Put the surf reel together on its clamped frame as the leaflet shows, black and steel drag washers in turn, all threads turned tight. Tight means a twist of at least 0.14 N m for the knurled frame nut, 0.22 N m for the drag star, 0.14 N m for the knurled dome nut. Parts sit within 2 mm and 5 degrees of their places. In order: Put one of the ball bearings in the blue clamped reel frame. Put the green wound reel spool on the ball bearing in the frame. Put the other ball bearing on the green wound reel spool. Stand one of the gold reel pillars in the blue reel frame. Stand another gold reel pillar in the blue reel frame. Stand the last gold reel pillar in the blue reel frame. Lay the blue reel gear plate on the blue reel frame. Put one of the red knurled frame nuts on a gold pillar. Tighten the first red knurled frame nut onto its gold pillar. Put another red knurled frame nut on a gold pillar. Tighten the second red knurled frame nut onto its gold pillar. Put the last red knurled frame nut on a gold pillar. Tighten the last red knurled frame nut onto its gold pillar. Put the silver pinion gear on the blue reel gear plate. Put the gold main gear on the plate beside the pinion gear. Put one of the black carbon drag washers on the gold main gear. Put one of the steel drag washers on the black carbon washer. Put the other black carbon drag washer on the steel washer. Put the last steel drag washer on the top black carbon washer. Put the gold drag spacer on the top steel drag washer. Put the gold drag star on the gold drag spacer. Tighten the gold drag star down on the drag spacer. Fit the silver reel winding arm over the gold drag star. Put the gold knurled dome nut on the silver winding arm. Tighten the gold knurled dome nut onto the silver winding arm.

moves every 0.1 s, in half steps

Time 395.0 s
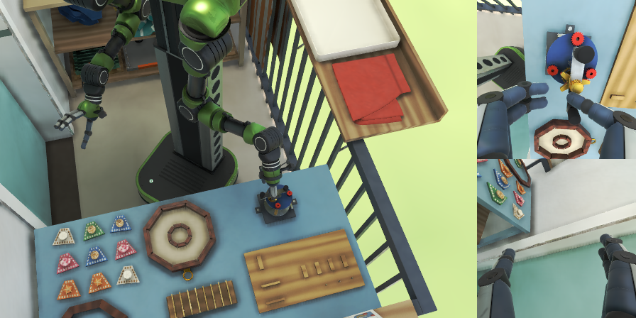C564 R366865450455514412470405500126t500425646i512574647m488574647e416834580 L544882410500600500524500403027t500526631i512481631m488481631e476854478

L549492535
L571500506t500497499
L568508476t500493497
L556516457t500493497
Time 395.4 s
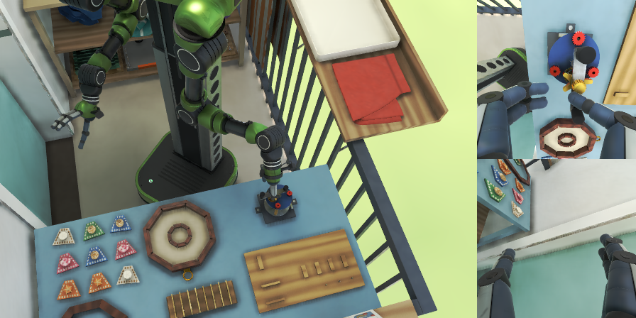C564 R363865450455515412469405500126t500425646i512574647m488574647e415834580 L544882410499600500519501402024t500522630i512481631m488481631e477855475

L541514456t500495498
L525510464
L511504480
L500500494t500510505
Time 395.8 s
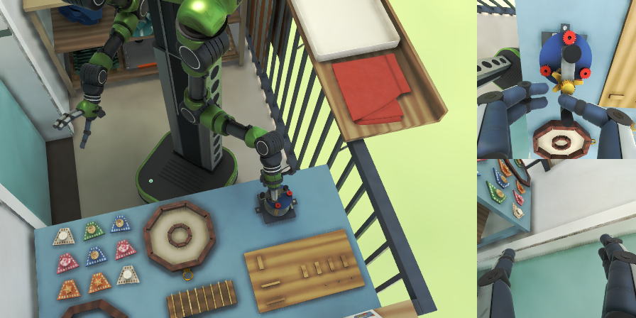C564 R365865451456514412470405500126t500425646i512574647m488574647e415834580 L545883406501600500522500402013t500511625i512481631m488481631e479855476

L493500513t500513506
L494498530t500515507
L506490546t500514506
L523486554t500511505
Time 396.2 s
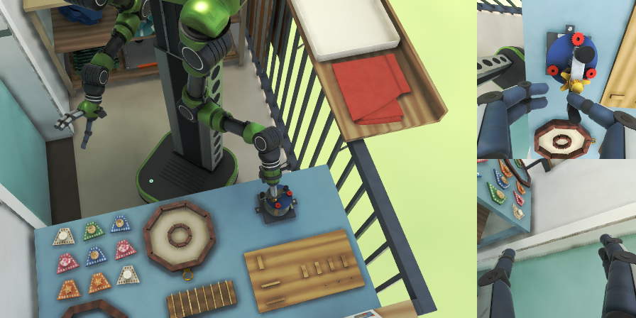C564 R366865450455514412470405500126t500425646i512574647m488574647e416834580 L544882410501600499524499403028t500526631i512481631m488481631e476854478

L549492535
L572500504t500499500
L575508472t500494498
L566514452t500494498
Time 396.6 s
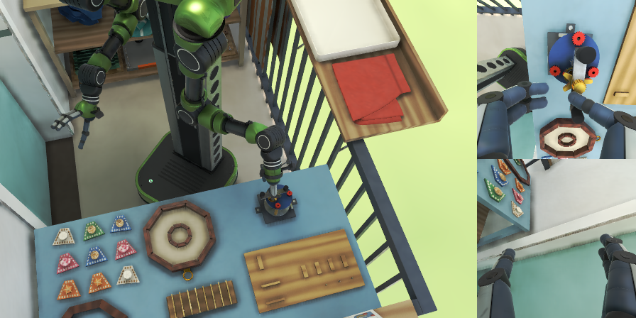C564 R363865450455515412469405500126t500425646i512574647m488574647e415834580 L544882410499600500519501402024t500522630i512481631m488481631e477855475

L514506502499500501500t500498499i500499500m500499500 B500500500
L513504515t500504501
L511502521500498503500t500507502
Lt500503501
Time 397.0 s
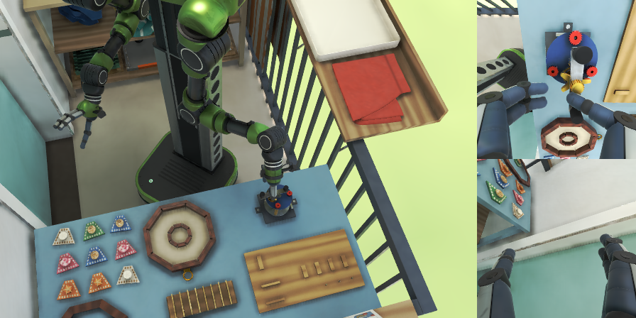C564 R365865450455515412470405500126t500425646i512574647m488574647e415834580 L544882410498600500516500401026t500523630i512480631m488480631e477855475

L514504508
hold
L514504502t500499500
L511504502
